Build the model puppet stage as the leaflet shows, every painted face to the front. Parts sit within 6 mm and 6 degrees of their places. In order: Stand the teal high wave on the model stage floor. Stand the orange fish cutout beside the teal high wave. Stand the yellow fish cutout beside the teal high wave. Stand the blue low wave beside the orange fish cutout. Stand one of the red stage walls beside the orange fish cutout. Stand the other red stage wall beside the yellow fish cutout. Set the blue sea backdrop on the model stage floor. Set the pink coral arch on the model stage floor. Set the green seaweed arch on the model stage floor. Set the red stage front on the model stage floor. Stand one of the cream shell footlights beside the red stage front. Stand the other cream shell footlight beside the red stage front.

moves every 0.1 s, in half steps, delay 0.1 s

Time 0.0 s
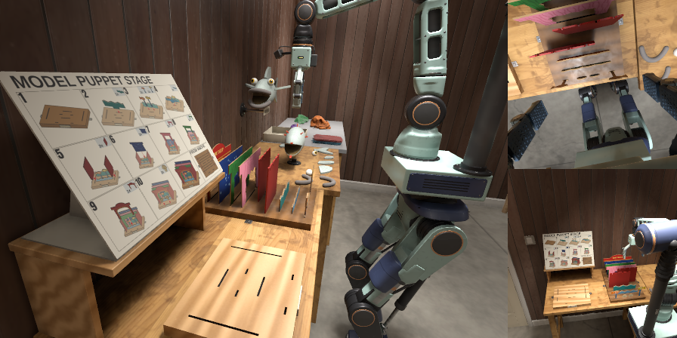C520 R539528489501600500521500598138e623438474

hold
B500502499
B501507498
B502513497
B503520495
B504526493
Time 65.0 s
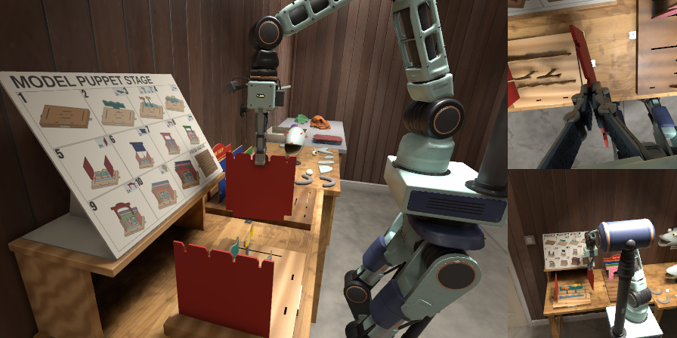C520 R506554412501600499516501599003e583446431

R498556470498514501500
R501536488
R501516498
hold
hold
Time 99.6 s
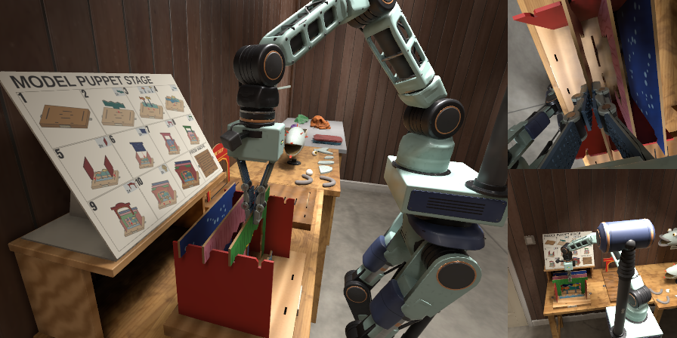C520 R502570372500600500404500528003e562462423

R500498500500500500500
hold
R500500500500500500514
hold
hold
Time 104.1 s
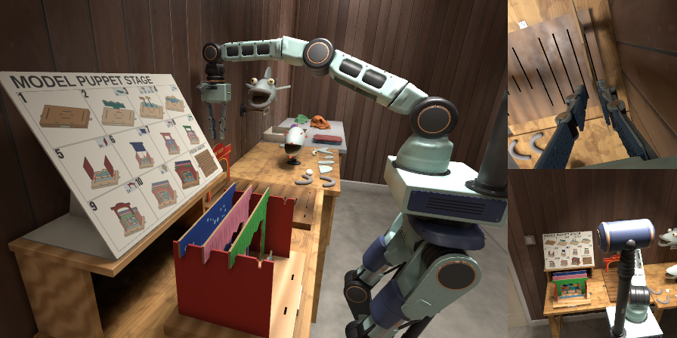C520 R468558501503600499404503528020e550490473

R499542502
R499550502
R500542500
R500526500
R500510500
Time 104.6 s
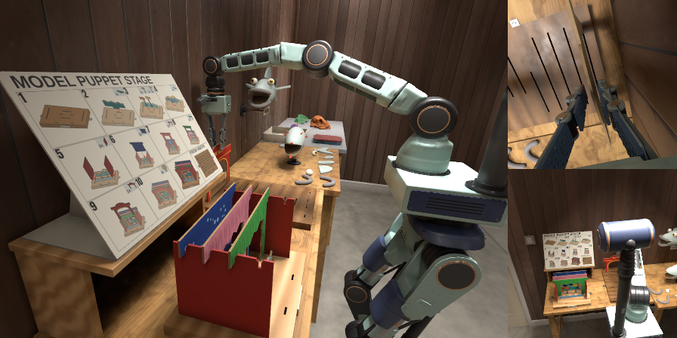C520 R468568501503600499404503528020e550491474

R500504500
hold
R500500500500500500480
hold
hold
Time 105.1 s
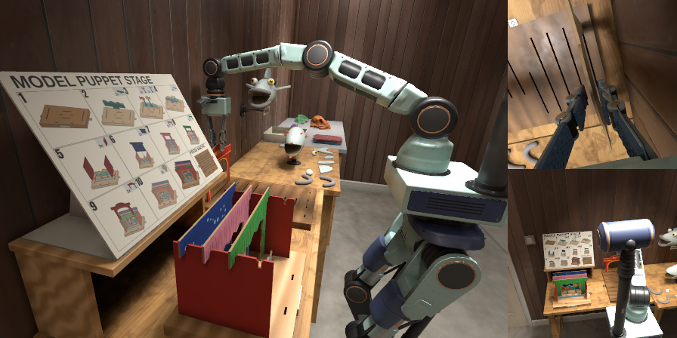C520 R468569501503600499404503528014e550491474

hold
hold
hold
hold
hold
R500488500
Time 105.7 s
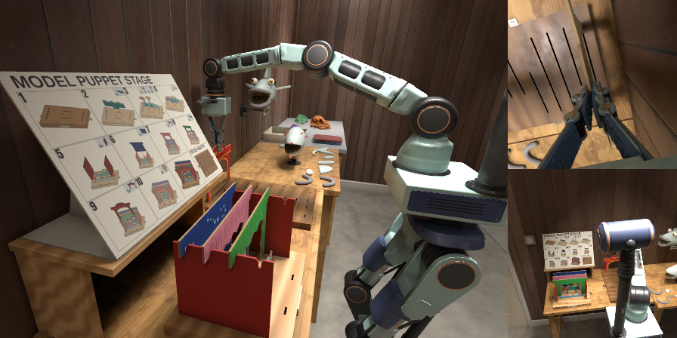C520 R468569501503600499404503528003e550491474

R500474500
R501458498
R506450493
R524446480
R547446463
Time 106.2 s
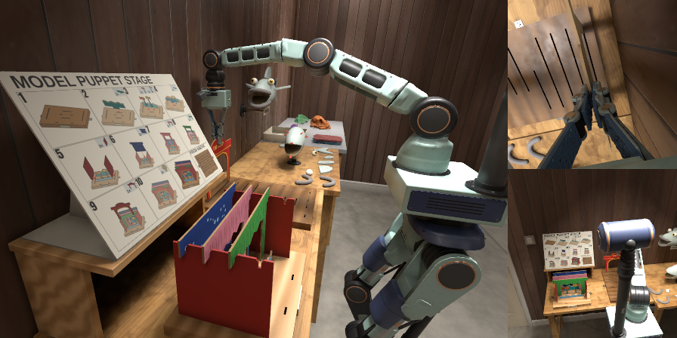C520 R469561500503600499404503528003e550488473

R561440448
R564436440
R563438436
R561440436
R558442431
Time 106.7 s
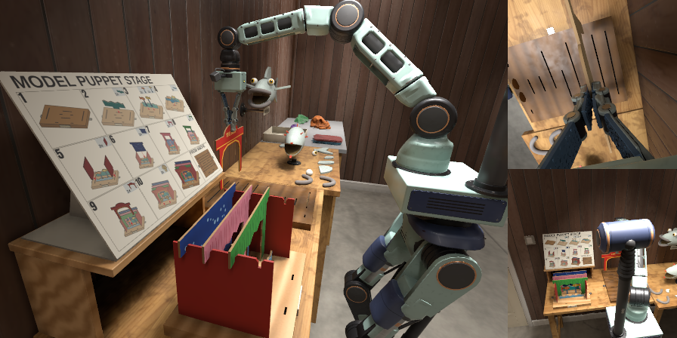C520 R485544485502600500404502528003e571460466

R555442426
R554444423
R550444420498498499500
R545446417
R542448412
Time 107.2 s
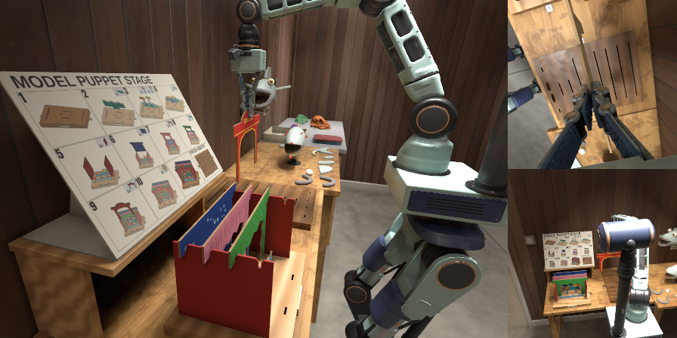C520 R498530467502600500404502527003e584448456

R539452409
R536456406
R531460407500500500500
R526462401
R521466398
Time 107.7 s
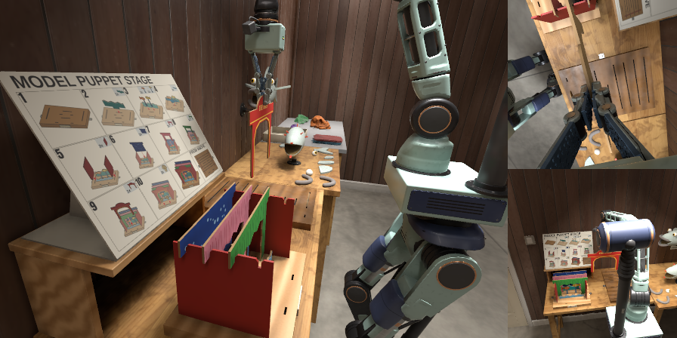C520 R509516440501600500404501527003e596441444

R515470398
R513476398
R510480393
R506486392
R502490391
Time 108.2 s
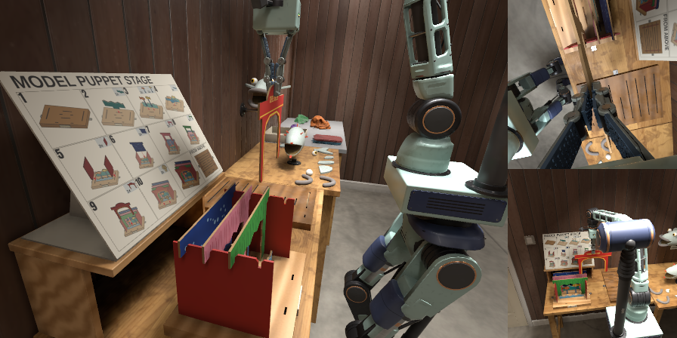C520 R513509412501600501404501527003e594441438

R502498393
R500502392499500502500
R500510392
R499520396e455522474
R500536409
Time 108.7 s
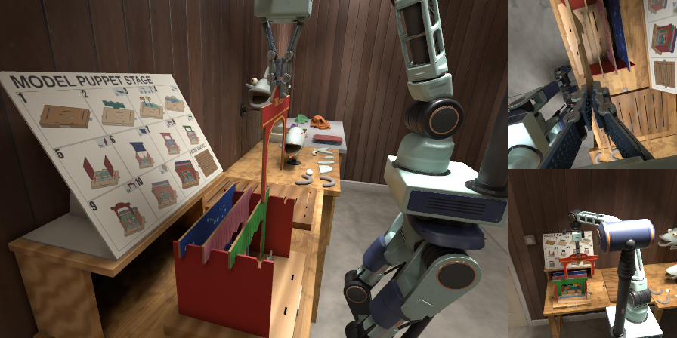C520 R513509385501600501404500527003e586445432

R501544428
R502542455
R501532482
R501518498
hold
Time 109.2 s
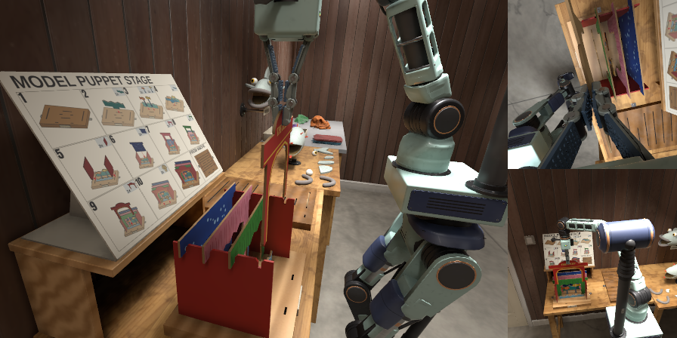C520 R513520369500600501404500527003e578449427

hold
hold
R500510500
R498522499498500499500
R498534499
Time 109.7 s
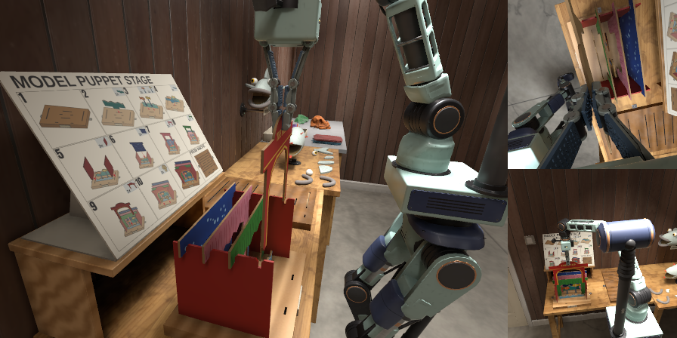C520 R513522369500600501404500527003e578449427

R499546502
R500566500
R498582499
R498592499
R500594500
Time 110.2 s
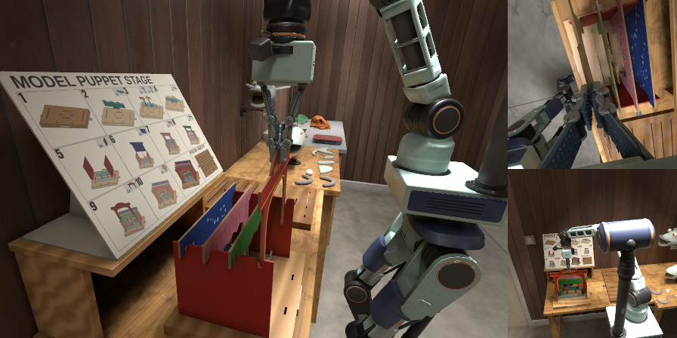C520 R513541369501600500404501527003e575451427

R500590500
R500580500
R500560500
R502540501
R502526501
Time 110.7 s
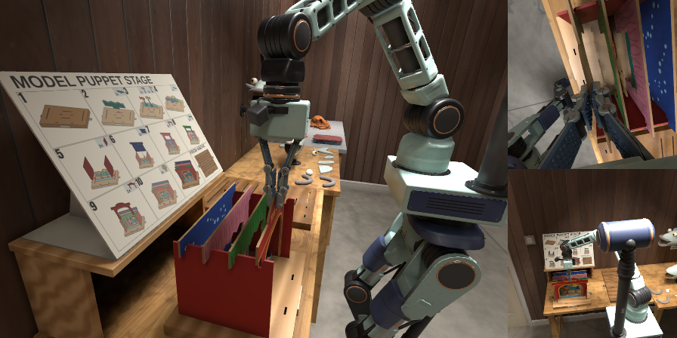C520 R513560369501600500404501527003e570455426

R500522500
hold
hold
R499500502
hold
R500500500500500500514
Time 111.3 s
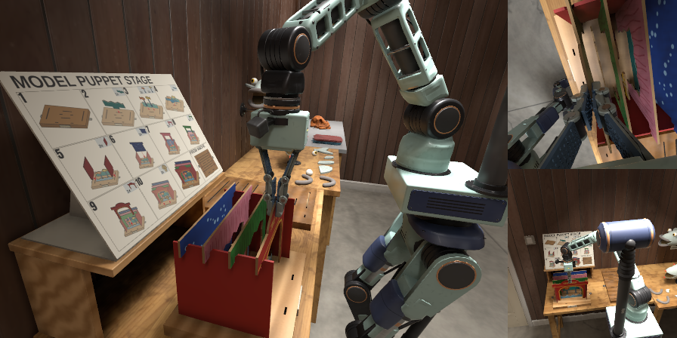C520 R513563369501600500404501527003e568456426

hold
hold
R500500500
R500498500
R500486500
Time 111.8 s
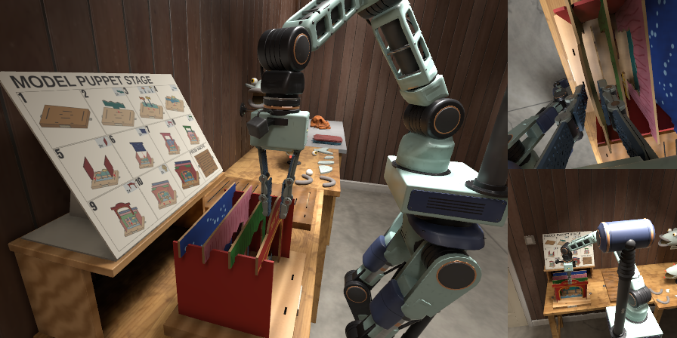C520 R513563369501600500404501527020e568456425

R500470500
R501458504
R505456514
R514466539
R527478569
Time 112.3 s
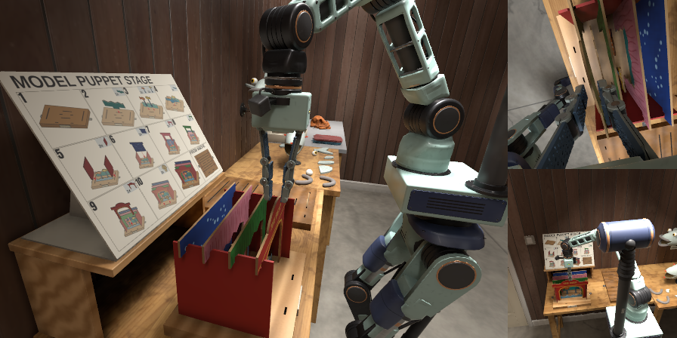C520 R513554371501600500404501527020e572453427

R535486592
R541490602
R542498605
R541502604
R540510606
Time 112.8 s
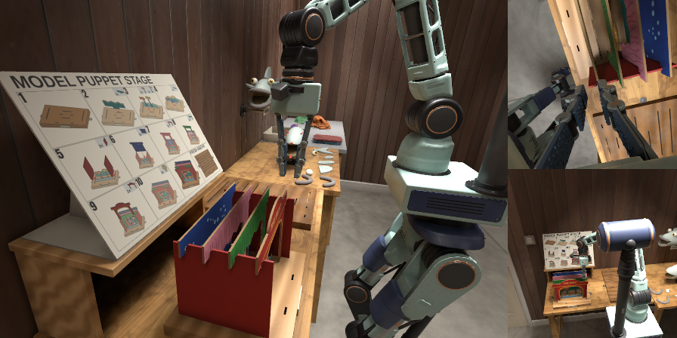C520 R525552399500600499404500527020e593442438

R542516606502502501500
R541526602
R540534598
R538546597
R537554595
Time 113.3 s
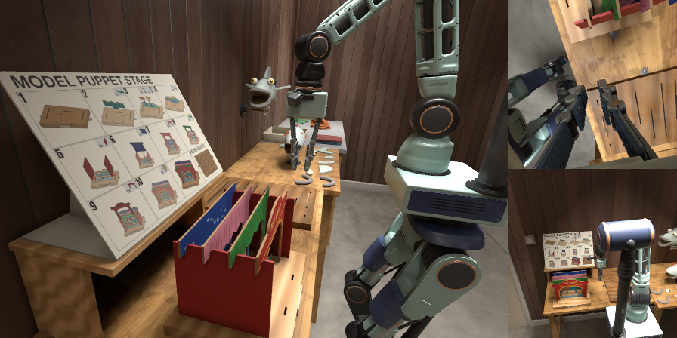C520 R536560427500600499404500528020e606438440

R534560590
R533564585
R533566585
R533566587
R532562589
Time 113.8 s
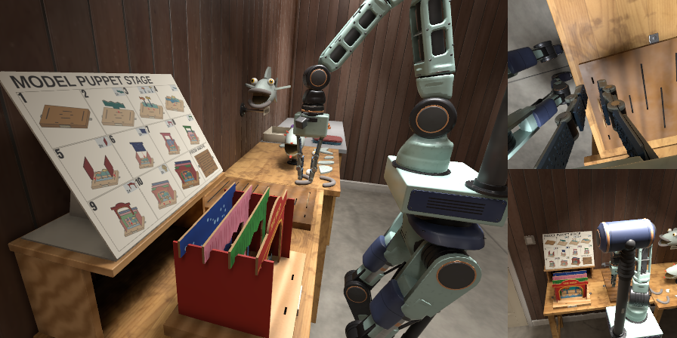C520 R544576448500600499404501528020e603439445

R533560587
R530566581
R522570564
R512560540
R504542516
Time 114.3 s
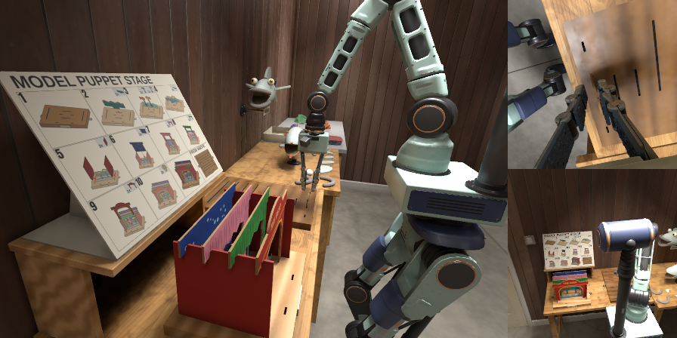C520 R552594468500600498404501528020e593445460

R501520502
hold
hold
hold
R498508499
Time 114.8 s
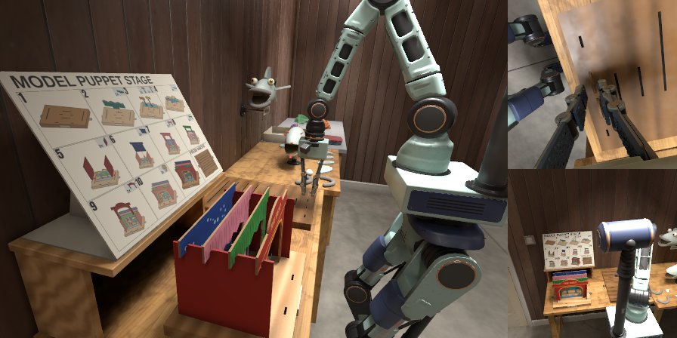C520 R552598469500600499404500528020e588448462

R500520500502500501500
R501532498
R501536498
R500530500
R498520499
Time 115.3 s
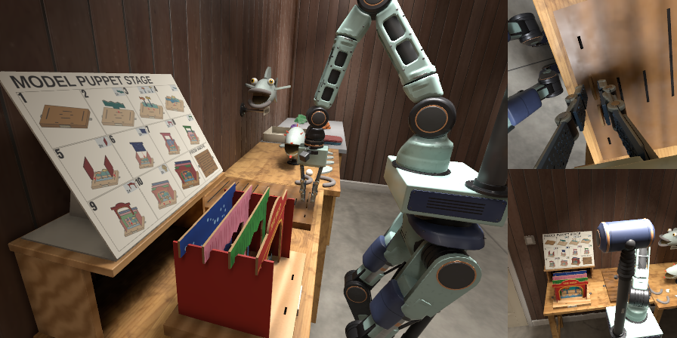C520 R552604469500600500404500528020e582451463

R500510500
hold
hold
R500500500501500498480
hold
R500500500500500500500
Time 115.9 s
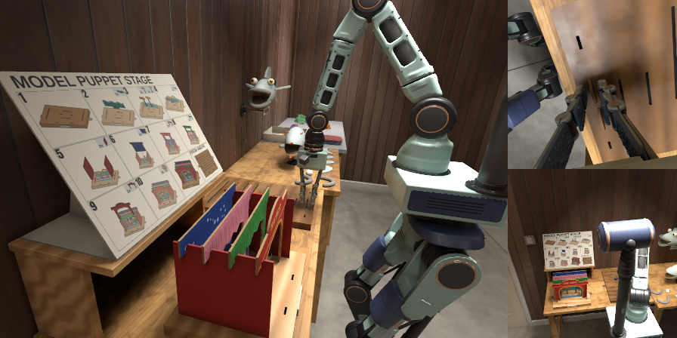C520 R552606469501600500404500528020e579453464

hold
hold
hold
hold
hold
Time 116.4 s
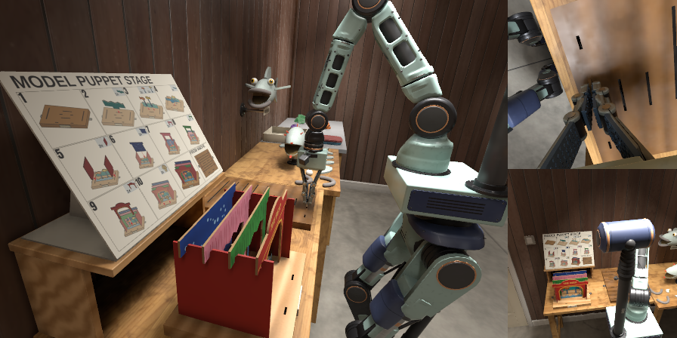C520 R552606469501600500404500528003e579453464

R500488500
R501474498
R499462496
R496458491
R490466466
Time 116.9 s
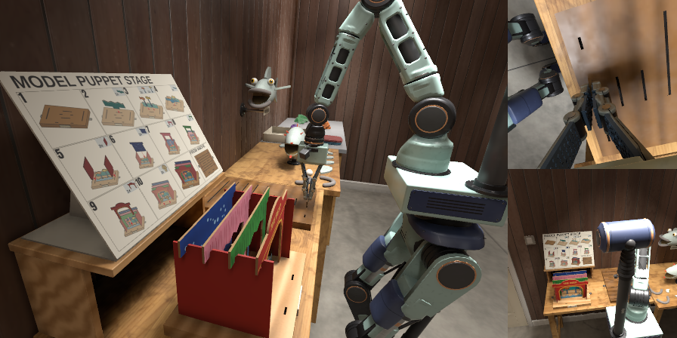C520 R552600468500600501404500528003e584450462

R482478435
R474486412
R473484400499500502500
R473484393
R477484392499500504500
